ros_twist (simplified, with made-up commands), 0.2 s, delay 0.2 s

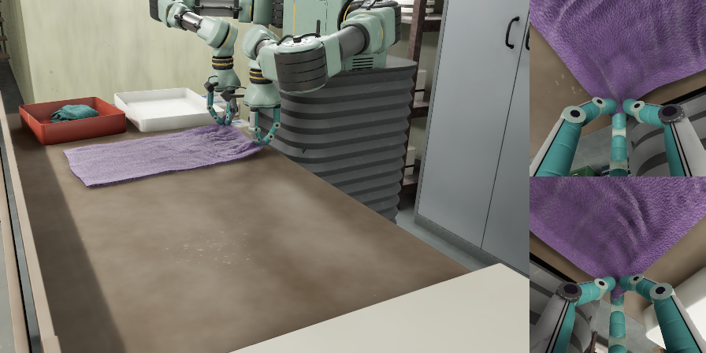R 306 -104 39, -4 0 -100, 16 -99 -1, 3, tips 0 -12 146, 10 5 146, -5 2 147. L 298 101 39, -4 -1 -100, 2 -100 1, 6, tips 0 16 145, 10 -4 146, -7 -2 147. Base. Camera 920 1204 440, -46 -81 -37, -87 49 2

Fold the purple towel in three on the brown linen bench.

right_twist: {linear: {x: -0.020, y: 0.002, z: 0.137}, angular: {x: -0.05, y: 0.23, z: -0.58}}
right_gripper: {position: 0.009}
right_thumb: {thumb_x: 0.000, thumb_y: 0.000, thumb_z: 0.000}
right_index: {index_x: 0.000, index_y: 0.000, index_z: 0.000}
right_middle: {middle_x: 0.000, middle_y: 0.000, middle_z: 0.000}
left_twist: {linear: {x: -0.022, y: 0.001, z: 0.140}, angular: {x: 0.06, y: 0.25, z: 0.43}}
left_gripper: {position: 0.007}
left_thumb: {thumb_x: 0.000, thumb_y: 0.000, thumb_z: 0.000}
left_index: {index_x: 0.000, index_y: 0.000, index_z: 0.000}
left_middle: {middle_x: 0.000, middle_y: 0.000, middle_z: 0.000}
cmd_vel: {linear: {x: 0.000, y: 0.000}, angular: {z: 0.00}}
